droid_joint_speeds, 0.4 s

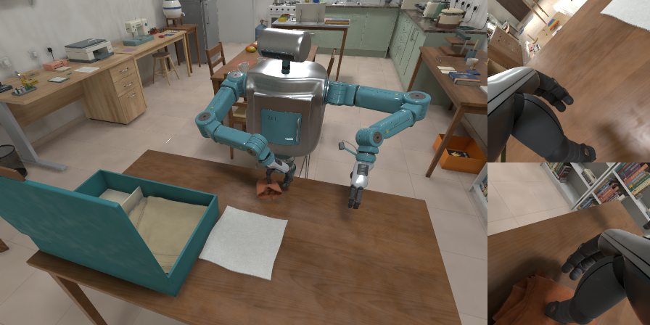R joints 86 12 -81 84 96 -68 -42, 460 58 843, 2 -6 -100, -33 94 -6, 45, tips 15 15 124, 21 75 125, 4 75 126. L joints 119 75 -112 117 62 -57 52, 529 347 902, 0 0 -100, -100 0 0, 64, tips 15 -7 124, 21 -86 125, 4 -86 126. Torso joints 216. Base. Camera 1305 206 1592, -75 -26 -60, -31 95 -2

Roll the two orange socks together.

[-0.18, 0.05, 0.15, -0.01, 0.14, 0.14, -0.20, 0.47, 0.000, -0.002, 0.002, 0.000, 0.005, 0.000, 0.000, 0.008, 0.000, 0.00, 0.00, 0.00, 0.00, 0.00, 0.00, 0.00, 0.33, 0.000, 0.000, 0.000, 0.000, 0.000, 0.000, 0.000, 0.000, 0.000, 0.000, 0.000, 0.000, 0.000]
